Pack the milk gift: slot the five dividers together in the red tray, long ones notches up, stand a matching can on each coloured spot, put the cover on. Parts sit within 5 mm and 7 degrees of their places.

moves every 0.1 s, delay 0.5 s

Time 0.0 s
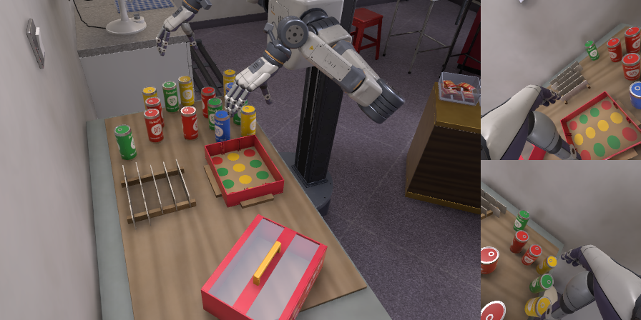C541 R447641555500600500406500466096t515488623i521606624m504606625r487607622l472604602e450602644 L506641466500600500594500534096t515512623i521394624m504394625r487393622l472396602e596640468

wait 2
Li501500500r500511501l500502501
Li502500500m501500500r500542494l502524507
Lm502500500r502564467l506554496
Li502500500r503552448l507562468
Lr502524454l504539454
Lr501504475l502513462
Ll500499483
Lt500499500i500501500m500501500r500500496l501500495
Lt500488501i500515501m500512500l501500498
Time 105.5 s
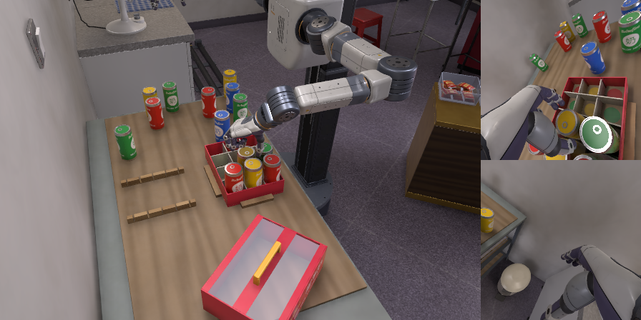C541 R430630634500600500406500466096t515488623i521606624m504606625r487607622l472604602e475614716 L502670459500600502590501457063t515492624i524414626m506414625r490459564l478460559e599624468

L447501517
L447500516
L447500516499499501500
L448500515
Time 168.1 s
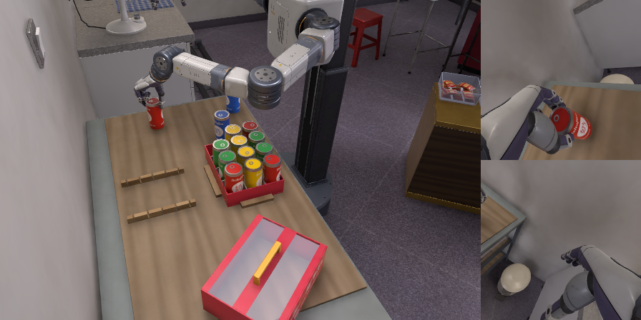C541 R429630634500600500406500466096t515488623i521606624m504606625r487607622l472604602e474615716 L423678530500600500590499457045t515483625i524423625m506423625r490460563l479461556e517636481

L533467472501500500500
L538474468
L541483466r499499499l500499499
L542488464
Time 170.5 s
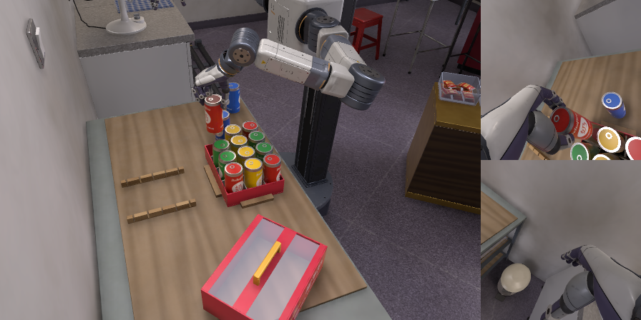C541 R429630634500600500406500466096t515488623i521606624m504606625r487607622l472604602e475614716 L480650481500600500590500457045t515484624i524424625m506424625r490457556l478458551e579626463

L500517500
L500518501
L501522500
L501524500
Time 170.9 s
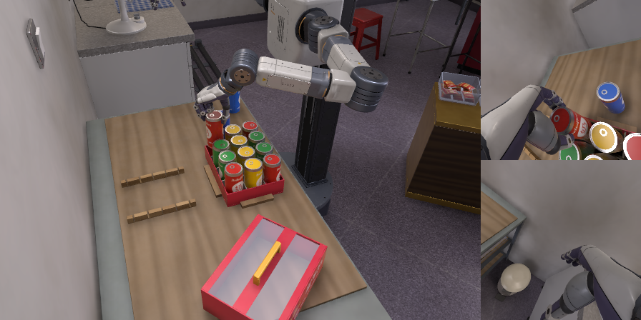C541 R429630634500600500406500466096t515488623i521606624m504606625r487607622l472604602e475614716 L480664481499600499590500457045t515484624i524424625m506424625r490457556l478458551e582628464

L500520500
L500513501
hold
hold
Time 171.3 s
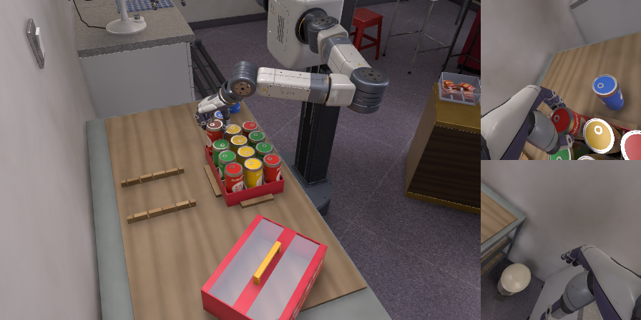C541 R429630634500600500406500466096t515488623i521606624m504606625r487607622l472604602e475614716 L480673481499600499590500457045t515484624i524424625m506424625r490457556l478458551e583629464

L500500500
hold
L500501500t501485498i500508499m500507498
Lt500495500i500503500m500503500
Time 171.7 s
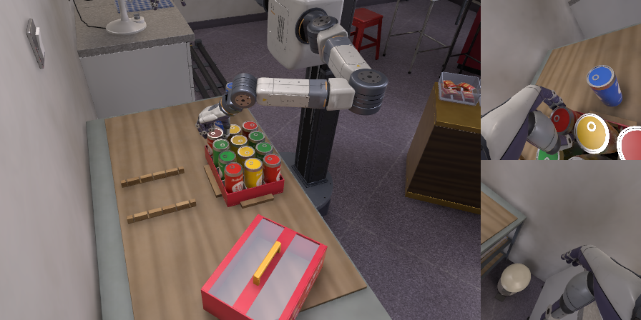C541 R429630634500600500406500466096t515488623i521606624m504606625r487607622l472604602e475614716 L480679481499600499590501457045t515484624i524424625m506424625r490457556l478458551e583630464

Lt500501500i500499500m500499500
Lt500503500i499497500m500497500
Lt500505500i500495500m500495500
Lt500508500i500490500m500490500r500501502l500502503
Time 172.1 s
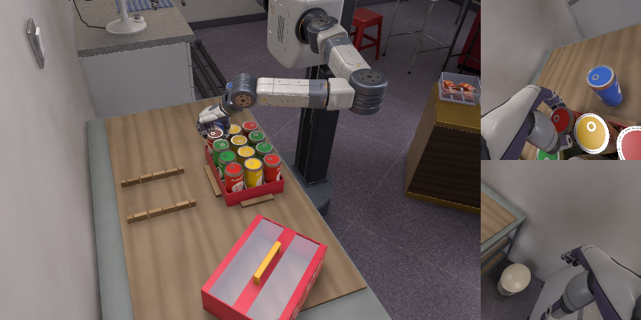C541 R430630634500600500406500466096t515488623i521606624m504606625r487607622l472604602e475614716 L480679481499600499590501457046t515485625i524423626m506424626r490457556l478458551e583630464

Lt500506500i500493500m500492500r500502506l501503505
Li500496500m500496500r500501505l501503505
Lr500501503l501501505
Lr500500502
L500498500r500500502l500500503
L500487500500499500500t500499500r500500502
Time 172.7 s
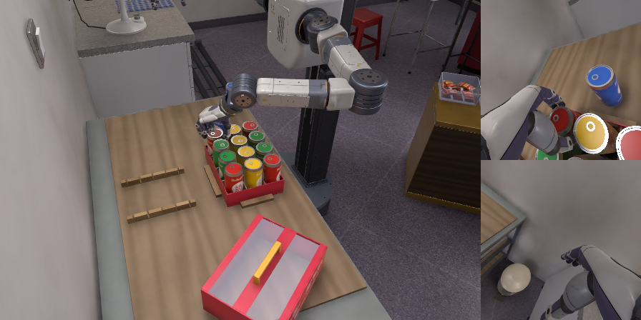C541 R429630634500600500406500466096t515488623i521606624m504606625r487607622l472604602e475614716 L480679481499600499590500457060t515491625i524416626m506416626r490458557l478459552e583630464

L500476498500496500500r500500502
L502474493501490499500r500500502
L505478486502485499500
L506484480503482499500
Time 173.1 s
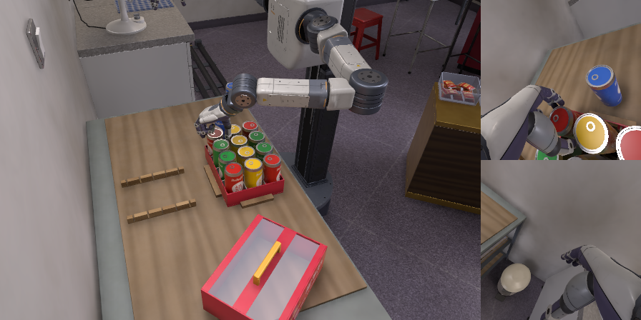C541 R429630634500600500406500466096t515488623i521606624m504606625r487607622l472604602e475614716 L480679481499600499590500457064t515493625i524414626m506414626r490459562l479461558e583630464

L507488476503481499500r500501501
L508492475503480500500
L508493475503480500500
L509494475502481500500
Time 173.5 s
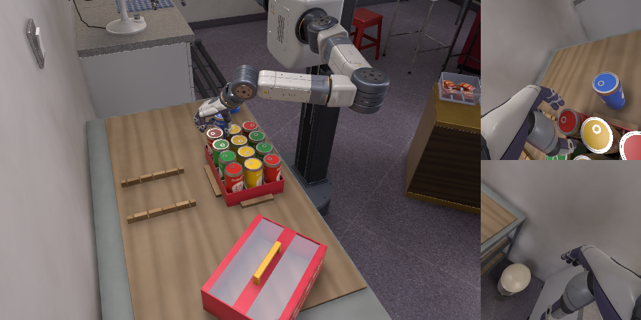C541 R429630634500600500406500466096t515488623i521606624m504606625r487607622l472604602e475614716 L481670480500600500594500466063t515492625i524414626m506414626r490459565l478461559e585628464

L509495474502481500500
L509497474503481500500
L508497473503481500500
L508498474502481500500
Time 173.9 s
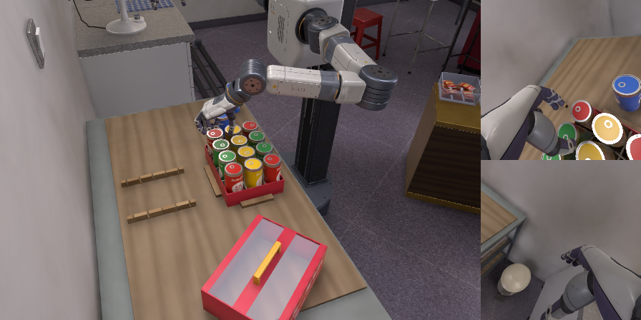C541 R429630634500600500406500466096t515488623i521606624m504606625r487607622l472604602e475614716 L484666470500600505600501493063t515492625i524414626m506414626r490460566l478461559e590626465

L509498474502481501500
L509498474502480501500
L509498474502481501500
L509499474502481501500
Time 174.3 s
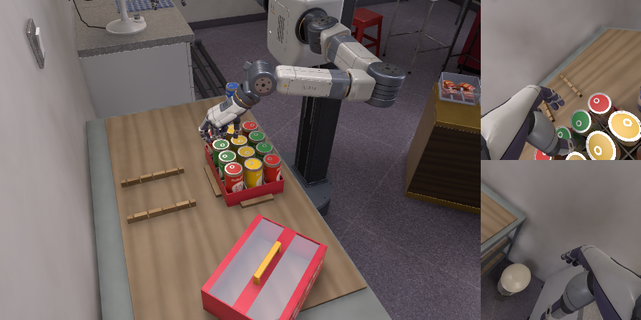C541 R430630634500600500406500466096t515488623i521606624m504606625r487607622l472604602e475614716 L487664460498600509598500520063t515492625i524414626m506414626r490460566l478461559e594625466

L509499474502481502500
L509499474502480502500
L509499474502481502500
L509500475502481501500
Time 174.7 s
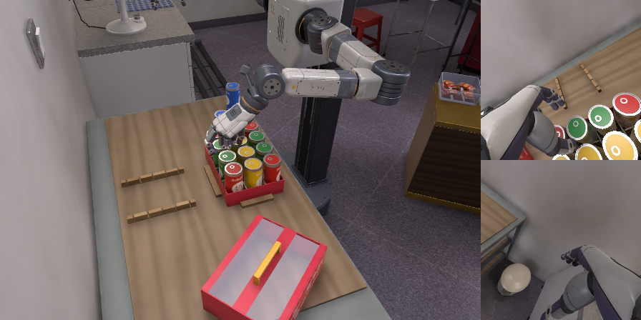C541 R430630634500600500406500466096t515488623i521606624m504606625r487607622l472604602e475614716 L491663449494599511588500547063t515492625i524414626m506414626r490460566l478461559e597624467

L509500474501480501500
L509500474501480502500
L509500475501481502500
L509500475501481502500
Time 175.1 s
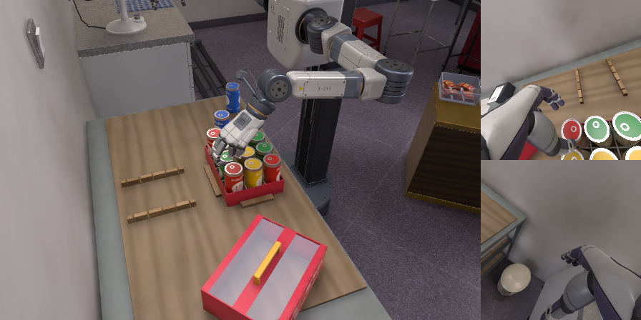C541 R430630634500600500406500466096t515488623i521606624m504606625r487607622l472604602e475614716 L494662438488599512572500569063t515492625i524414626m506414626r490460566l478461559e599624468

L509500475501481503500
L509501474501481503500
L509500474500481502500
L509500475500481502500
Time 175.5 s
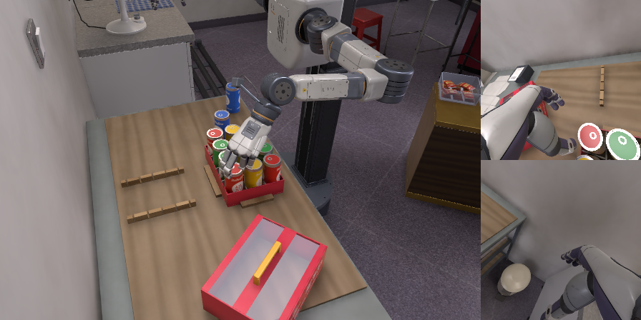C541 R429630634500600500406500466096t515488623i521606624m504606625r487607622l472604602e475614716 L498662427483598510550500586063t515492625i524414626m506414626r490460566l478461559e598624468

L509500475500480503500
L508500475500480503500
L508500475500481502500
L509501475500481502500
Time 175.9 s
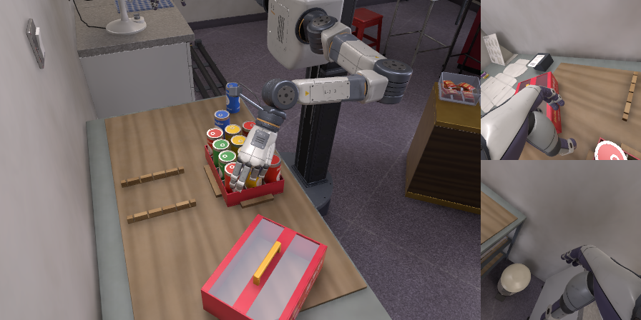C541 R430630634500600500406500466096t515488623i521606624m504606625r487607622l472604602e475614716 L501662417477597507526500597063t515492625i524414626m506414626r490460566l478461559e596624467

L509501476499481502500
L509500476499481503500
L508500475499481503500
Re501500500 L508500475499480502500e482501496
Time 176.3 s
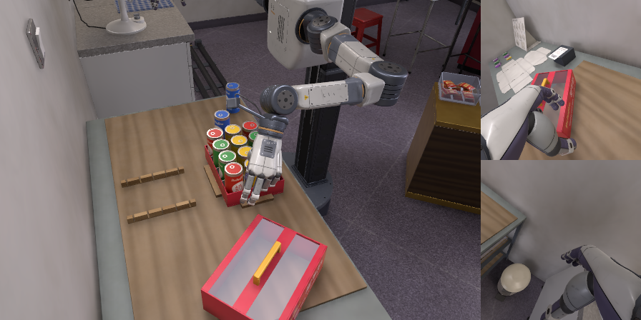C541 R430630634500600500406500466096t515488623i521606624m504606625r487607622l472604602e475614716 L505662406472596500498500600063t515492625i524414626m506414626r490460566l478461559e593626466

L508500475498480502500
L508499475498481502500
L509502476498481502500
L508503476498481502500
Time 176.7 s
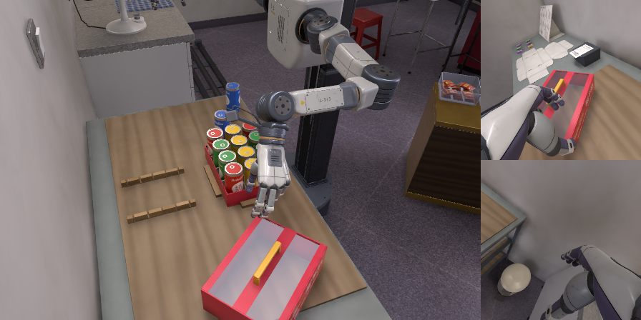C541 R430630634500600500406500466096t515488623i521606624m504606625r487607622l472604602e475614716 L508662395470595491471499596063t515492625i524414626m506414626r490460566l478461559e587627464

L508503475498480502500
L507505476498480502500
L506508478498481501500
L505511484498484501500
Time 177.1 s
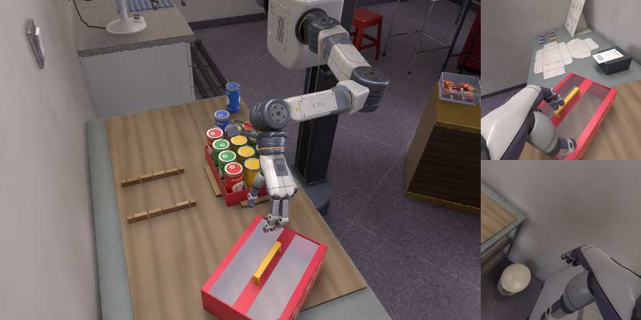C541 R429630634500600500406500466096t515488623i521606624m504606625r487607622l472604602e475614716 L511662385470594481446500584063t515492625i524414626m506414626r490460566l478461559e579628463

L503512490498487501500
L502508495
L500503499499497500500
hold
